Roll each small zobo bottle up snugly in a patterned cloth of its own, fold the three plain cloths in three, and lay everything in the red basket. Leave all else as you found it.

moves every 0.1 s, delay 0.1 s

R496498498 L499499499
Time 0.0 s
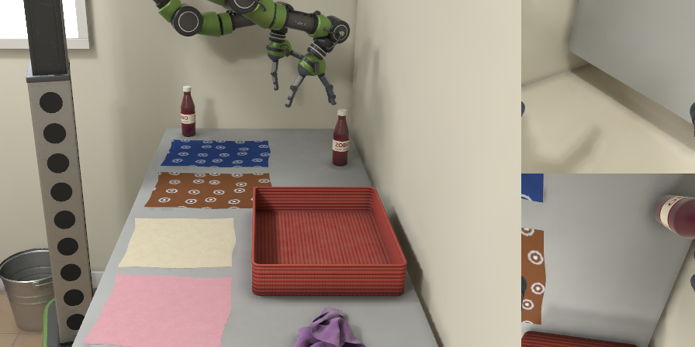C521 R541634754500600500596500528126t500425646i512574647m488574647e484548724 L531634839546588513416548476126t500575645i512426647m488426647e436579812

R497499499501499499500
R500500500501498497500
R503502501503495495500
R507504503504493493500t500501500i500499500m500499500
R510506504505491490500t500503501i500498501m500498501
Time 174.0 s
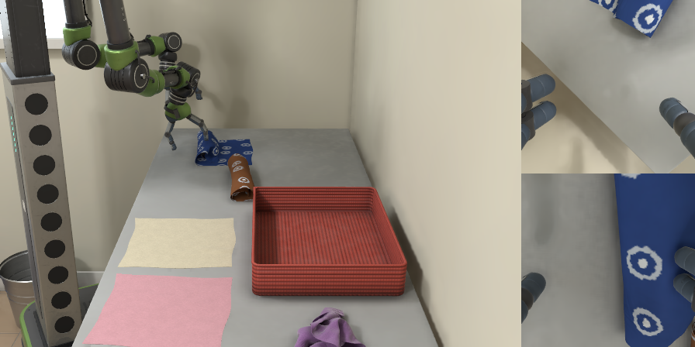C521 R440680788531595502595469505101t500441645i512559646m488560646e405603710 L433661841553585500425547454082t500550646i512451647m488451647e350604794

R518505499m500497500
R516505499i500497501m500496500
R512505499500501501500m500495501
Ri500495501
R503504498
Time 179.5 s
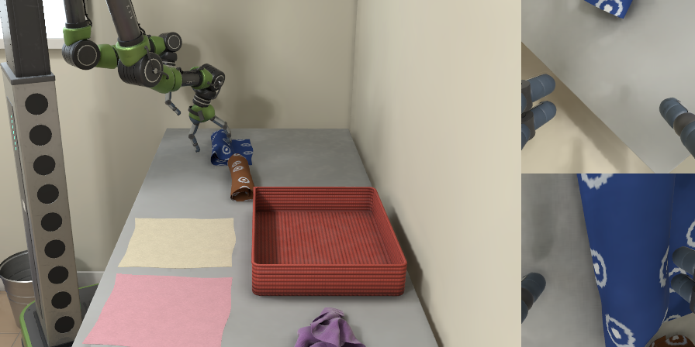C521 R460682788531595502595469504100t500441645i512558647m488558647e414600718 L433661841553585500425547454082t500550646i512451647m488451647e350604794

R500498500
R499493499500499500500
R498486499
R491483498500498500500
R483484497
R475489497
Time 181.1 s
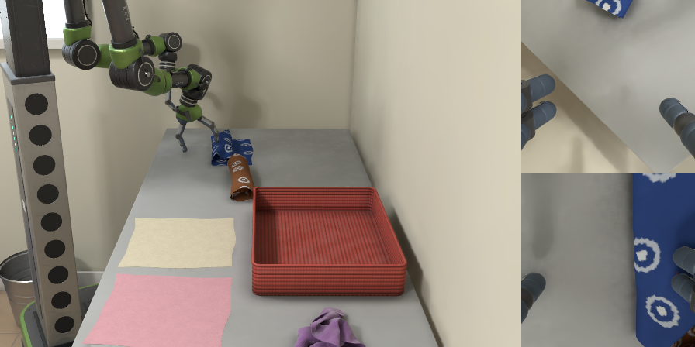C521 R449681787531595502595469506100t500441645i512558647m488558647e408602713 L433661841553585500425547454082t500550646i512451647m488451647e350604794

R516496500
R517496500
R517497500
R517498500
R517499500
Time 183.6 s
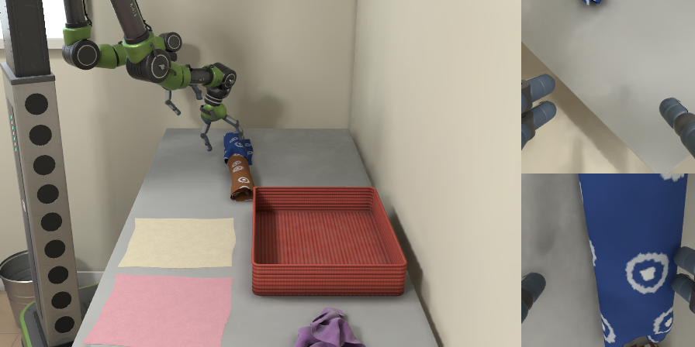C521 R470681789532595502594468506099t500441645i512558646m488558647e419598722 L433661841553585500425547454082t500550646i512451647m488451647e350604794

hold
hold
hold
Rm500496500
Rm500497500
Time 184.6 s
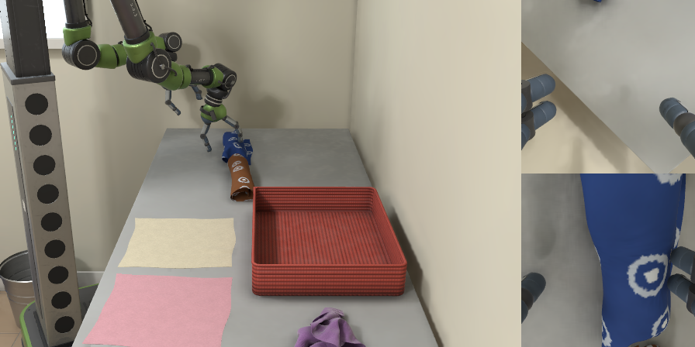C521 R470681789531595502595469506097t500441645i512556647m488555647e419598722 L433661841553585500425547454082t500550646i512451647m488451647e350604794

Rm500503500
R502496499
R505489500i500499500
R502484500i500500501
R493482499i500502500
R482486498
R473492498
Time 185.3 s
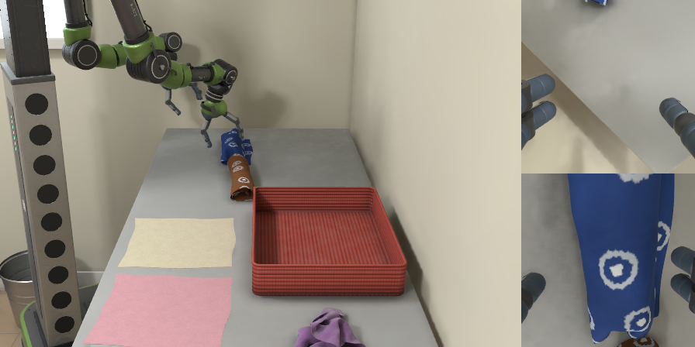C521 R470677789531595502595469506099t500441645i512557647m488558647e419598722 L433661841553585500425547454082t500550646i512451647m488451647e350604794

R470500497
R471507498
R479514498
R490518499
R499516498
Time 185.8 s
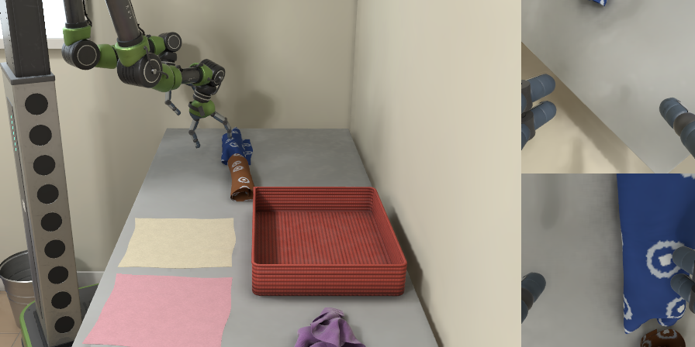C521 R460679788531595502595469506099t500441645i512557647m488558647e413601717 L433661841553585500425547454082t500550646i512451647m488451647e350604794

R504509499
R508504498i500499500
R512501499i500497500m500496501
R516500499i500495501m500494501
R518499500
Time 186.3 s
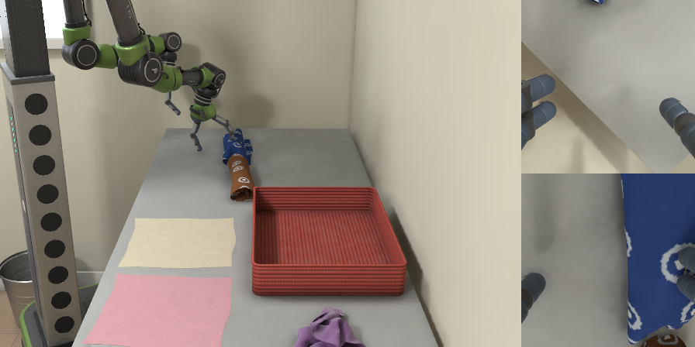C521 R462681788533595502594467506103t500441645i512561646m488562646e414600718 L433661841553585500425547454082t500550646i512451647m488451647e350604794

R518498499i500494501m500493501
R518499499
R518499499i500495501m500494501
R518499499m500495501
R518500500
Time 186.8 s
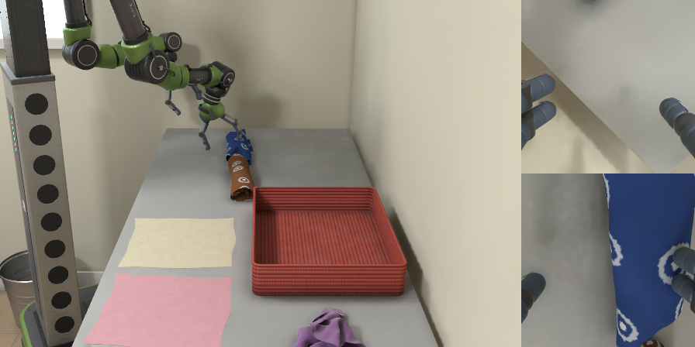C521 R469680789532595502595468506099t500441645i512557646m488558646e418599721 L433661841553585500425547454082t500550646i512451647m488451647e350604794

R518501500
R518501500m500497501
R518501500i500499500m500499501
R518501500i500500501
R518502500i500502500m500502500
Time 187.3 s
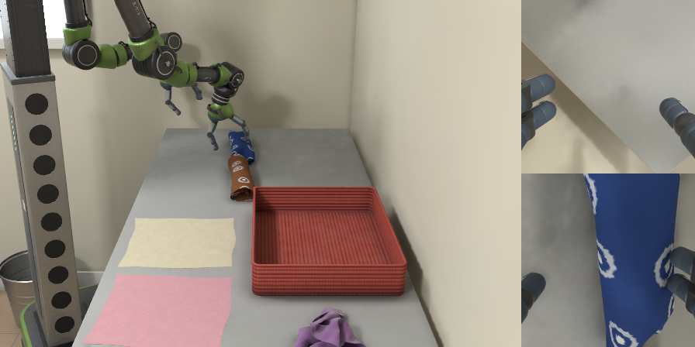C521 R476680789531595502595469506097t500441645i512555647m488555647e423596725 L433661841553585500425547454082t500550646i512451647m488451647e350604794

R518503500m500503499
R517504500i500502499
R515503500
R512503500
hold
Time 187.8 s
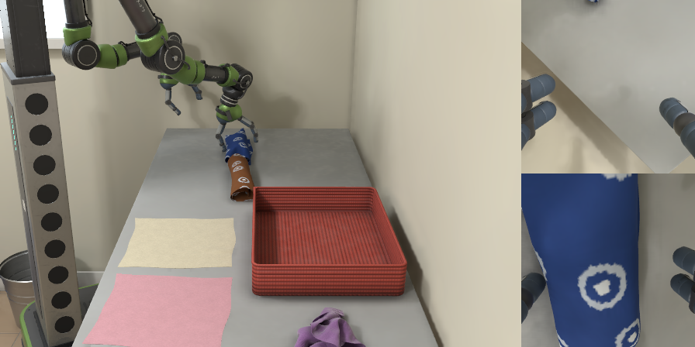C521 R484682789531595502595469506099t500441645i512558647m488557647e429593729 L433661841553585500425547454082t500550646i512451647m488451647e350604794

hold
hold
R500499499
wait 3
R503488499
R505477500500500499500
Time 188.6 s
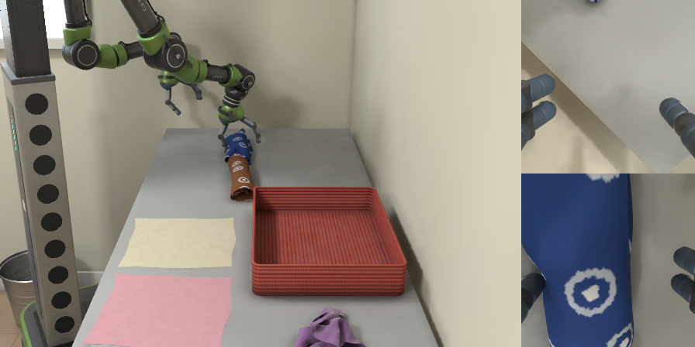C521 R485682789531595502595469506100t500441645i512558646m488558647e430592730 L433661841553585500425547454082t500550646i512451647m488451647e350604794

R503467500500500497500
R498463499499500494500
R491463498499501491500
R487465498499501490500
R488476498499500492500
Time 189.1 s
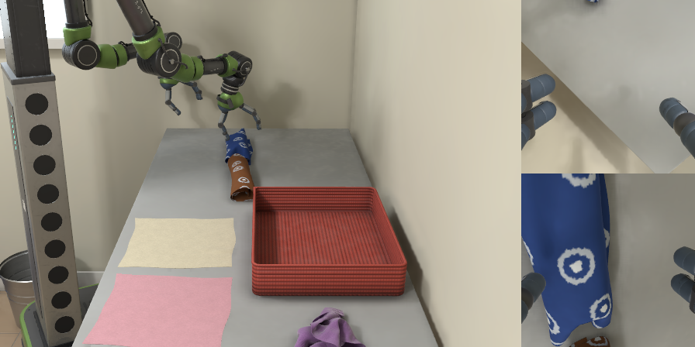C521 R485670790537593501593463506100t500441645i512558646m488558647e426595726 L433661841553585500425547454082t500550646i512451647m488451647e350604794

R493486499
hold
hold
hold
hold
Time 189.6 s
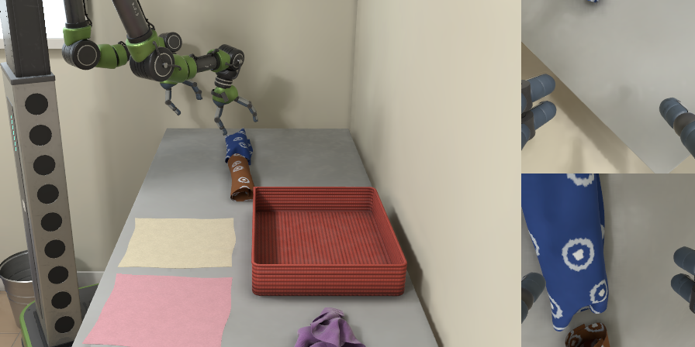C521 R483665789542591501591458506100t500441645i512558646m488558647e421597723 L433661841553585500425547454082t500550646i512451647m488451647e350604794

R496504499500500502500
R492509498501500504500
R489515498501500506500
R487519498501500508500
R486522498501500508500
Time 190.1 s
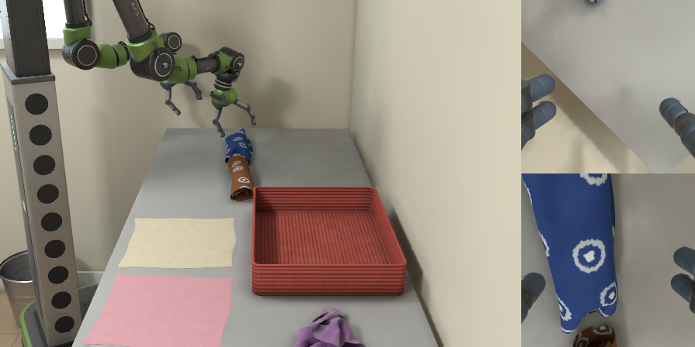C521 R481668789538592501592462506100t500441645i512558646m488558647e422597723 L433661841553585500425547454082t500550646i512451647m488451647e350604794

R486524498501500507500
R487525498
R487525498
R489523499
R490520499
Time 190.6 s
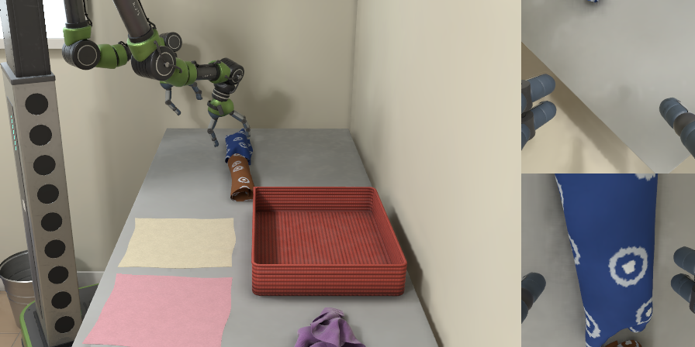C521 R476677789531595502595469506100t500441645i512558646m488558647e422597724 L433661841553585500425547454082t500550646i512451647m488451647e350604794

R492513499
R491505498
R488499498
R484496498
R482495498
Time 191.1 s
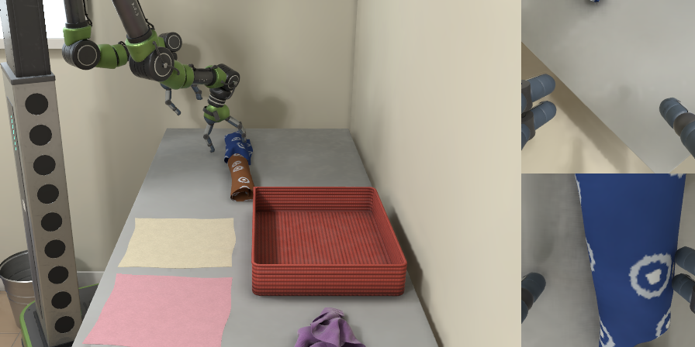C521 R472682789531595502595469506100t500441645i512559646m488558646e421597724 L433661841553585500425547454082t500550646i512451647m488451647e350604794

R481496498
R481497498
R481498498
R481499498
R481500498500500501500i500499501
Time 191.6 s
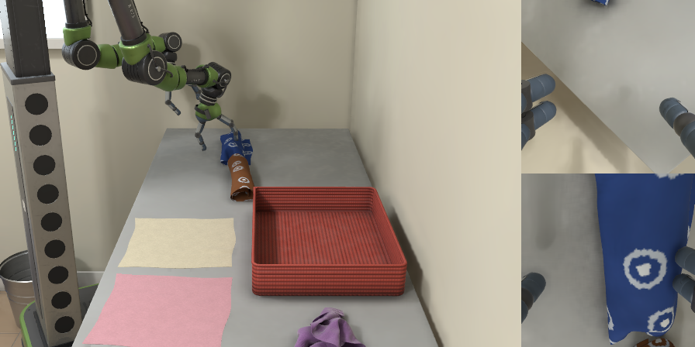C521 R465680788532595502595468506101t500441645i512559646m488559646e416599720 L433661841553585500425547454082t500550646i512451647m488451647e350604794

R481501498i500498501
R480502497m500498501
R481503497i500496501m500497501
R481504497m500496501
R484504497i500495501
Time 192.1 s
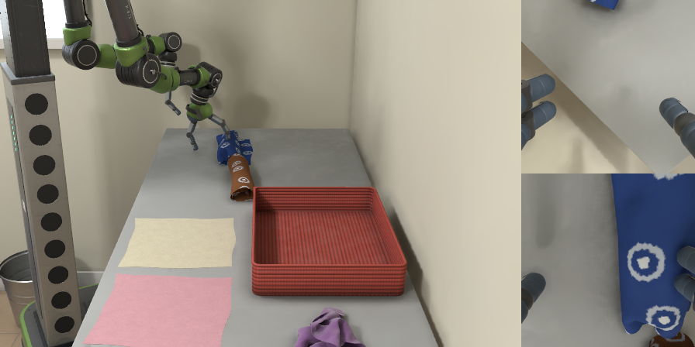C521 R457680788532595502595468506102t500441645i512561646m488561646e412601717 L433661841553585500425547454082t500550646i512451647m488451647e350604794

R487505497m500495501
Ri500494501
R495504498m500494501
Ri500494501m500493501
Ri500493501m500493501
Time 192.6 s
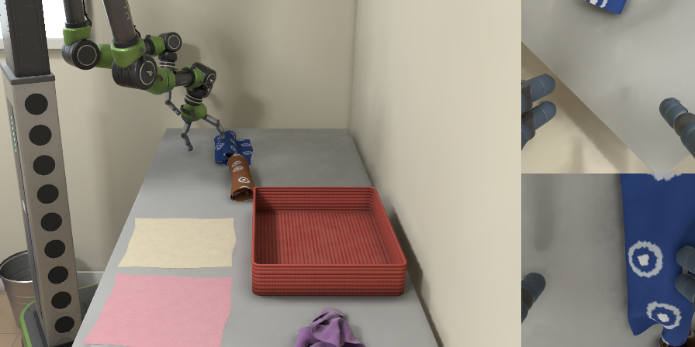C521 R453680788533595502594467506102t500441645i512560646m488561646e410602715 L433661841553585500425547454082t500550646i512451647m488451647e350604794

Rm500492502
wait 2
Ri500494501m500492502
hold
R499502497m500491502
R497497497
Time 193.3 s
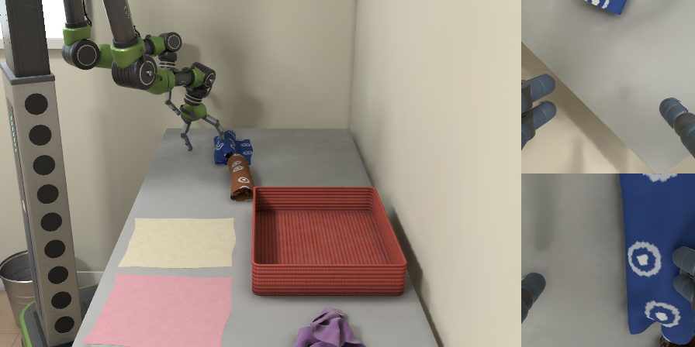C521 R453680788533594502594467506100t500441645i512557646m488560646e410602715 L433661841553585500425547454082t500550646i512451647m488451647e350604794

R496492497i500496501
R500486498i500500501m500492501
R507482499i500504500m500499500
R516484500m500505499
R522490501i500503499m500506499
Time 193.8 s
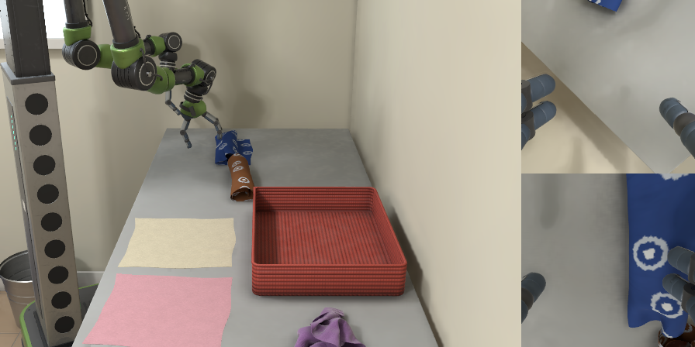C521 R453677788531595502595469506095t500441645i512555648m488551648e410602714 L433661841553585500425547454082t500550646i512451647m488451647e350604794

R526498501i500502499m500505499
R525505501m500503499
R520513500
R511518500
R502519499
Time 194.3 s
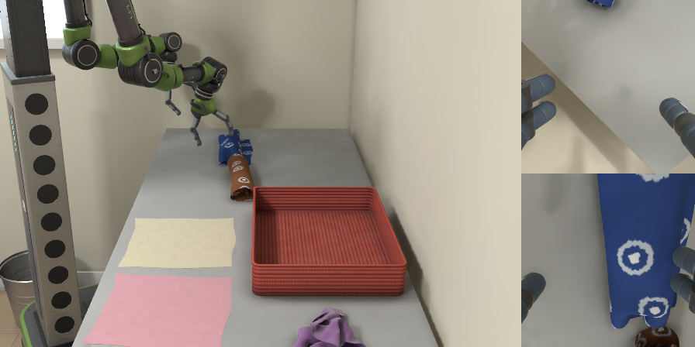C521 R462677788530595502595469506099t500441645i512558647m488558647e414600718 L433661841553585500425547454082t500550646i512451647m488451647e350604794

R496515499
R492509498
R488505497
R485503497i500494502m500495502
R483501497i500493502m500493502
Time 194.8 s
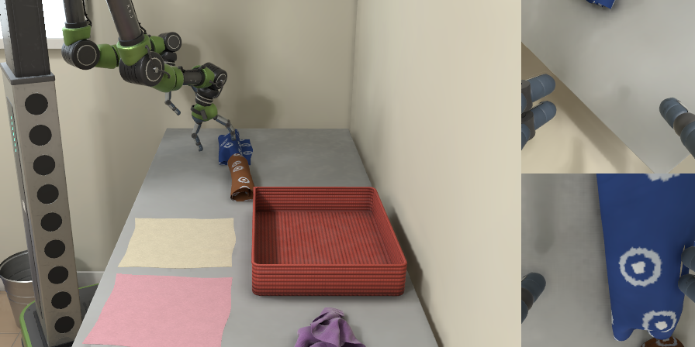C521 R462681788532595502595468505105t500441645i512563645m488563645e414600719 L433661841553585500425547454082t500550646i512451647m488451647e350604794

R481500497i500491502m500492502
R480500497i500490502m500491502
R480500497i500491502m500491502
R480500497i500492502
R480501496
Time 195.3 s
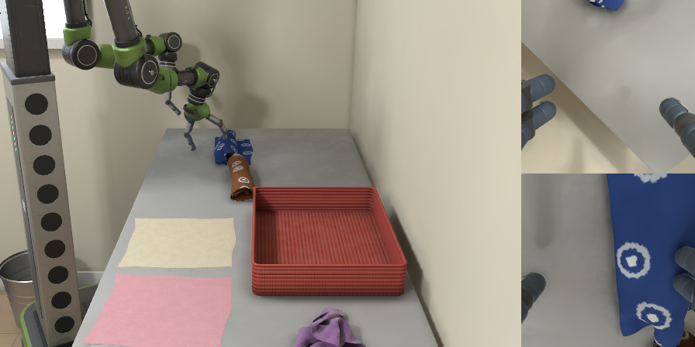C521 R456680788532595502594468506101t500441645i512559646m488560646e411601716 L433661841553585500425547454082t500550646i512451647m488451647e350604794

R480502496m500494501
R480502497i500498500m500495501
R480501498i500503499m500501500
R480501498i500505499m500504499
R481501498m500505499
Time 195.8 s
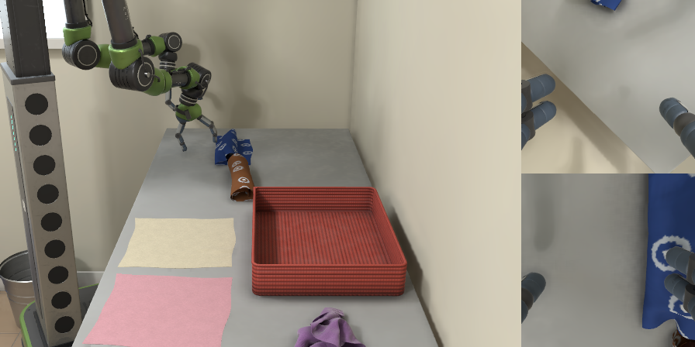C521 R448681787531595502595469506095t500441645i512553648m488553648e408602713 L433661841553585500425547454082t500550646i512451647m488451647e350604794

R484501499
R489501499
R493501499
hold
hold
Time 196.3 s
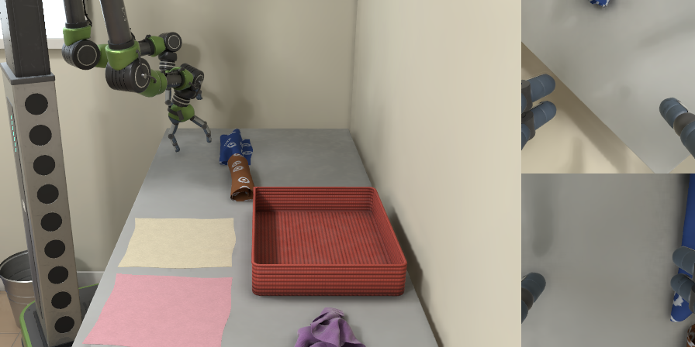C521 R442681787531595502595469506099t500441645i512557647m488558647e406603711 L433661841553585500425547454082t500550646i512451647m488451647e350604794

hold
hold
hold
hold
R505496499
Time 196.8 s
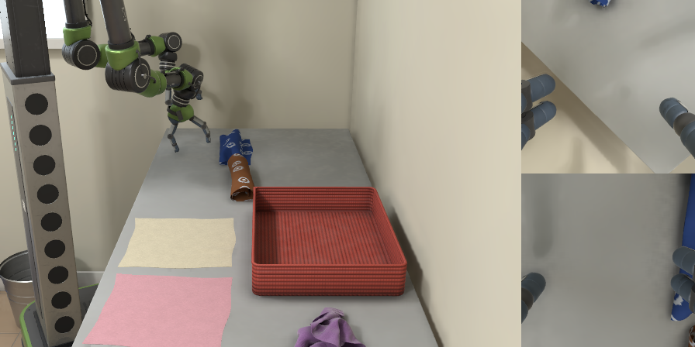C521 R442681787531595502595469506099t500441645i512557647m488558647e406603710 L433661841553585500425547454082t500550646i512451647m488451647e350604794

R510492499500500501500
R519486500500500502500
R526483501500500504500
R532482501500500505500
R536484501500500506500
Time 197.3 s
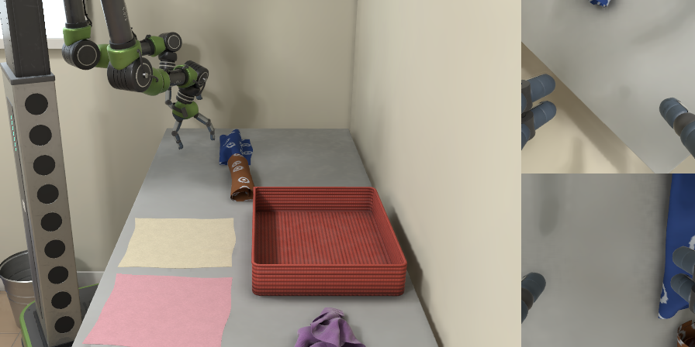C521 R446678787529596502596471506099t500441645i512557647m488558647e408602712 L433661841553585500425547454082t500550646i512451647m488451647e350604794

R537487501499500507500
R539489501499500507500
R539493501499500507500
R539497501500500506500
R538503501500500506500
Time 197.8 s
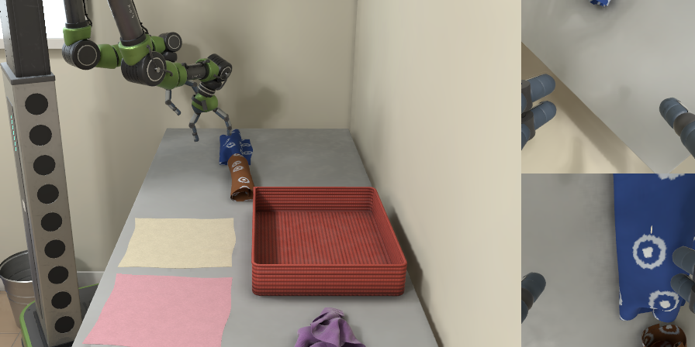C521 R460673788520598501598479506099t500441645i512557647m488558647e417599720 L433661841553585500425547454082t500550646i512451647m488451647e350604794

R535510501500500505500
R528519501500500504500
R518526500500500504500
R509527500500500503500
R502523499
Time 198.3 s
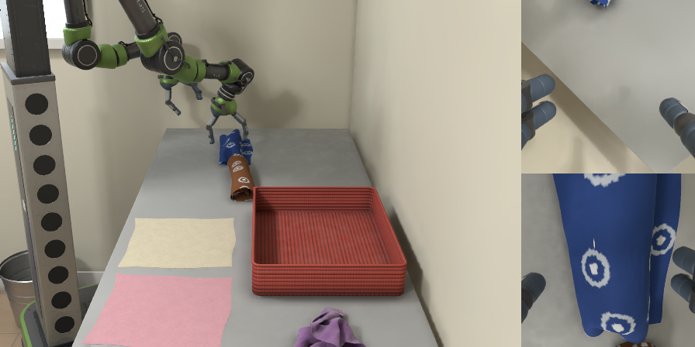C521 R474678789512599501599488506099t500441645i512557647m488558647e429592729 L433661841553585500425547454082t500550646i512451647m488451647e350604794

R498514499
R494507498
R491502498
R488500498
R487499499
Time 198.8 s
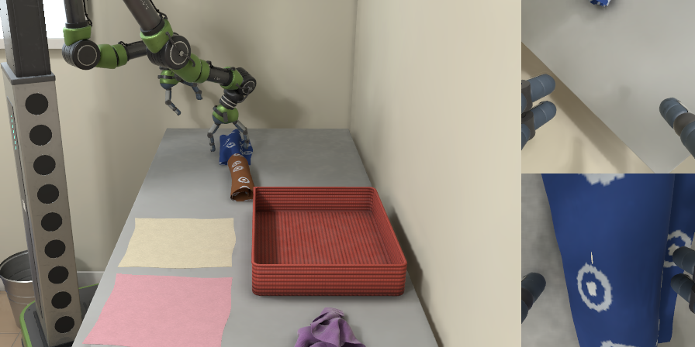C521 R474685789511599501599489506099t500441645i512557647m488558647e432590732 L433661841553585500425547454082t500550646i512451647m488451647e350604794

R486499499
R486500498
R486499498
R487499498
R487499498
